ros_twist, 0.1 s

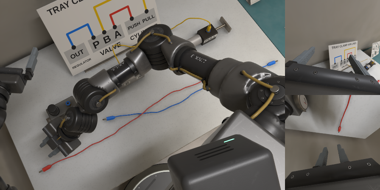R 490 120 142, 29 62 -73, -95 11 -28, 31. L 667 -16 397, 59 -76 -27, -79 -61 -1, 110. Camera 154 34 1119, 22 -25 -94, -75 -66 0

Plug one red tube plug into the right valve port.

right_twist: {linear: {x: -0.025, y: 0.063, z: -0.178}, angular: {x: -0.03, y: 0.65, z: -0.55}}
right_gripper: {position: 0.031}
left_twist: {linear: {x: 0.000, y: 0.000, z: 0.000}, angular: {x: 0.00, y: 0.00, z: 0.00}}
left_gripper: {position: 0.110}
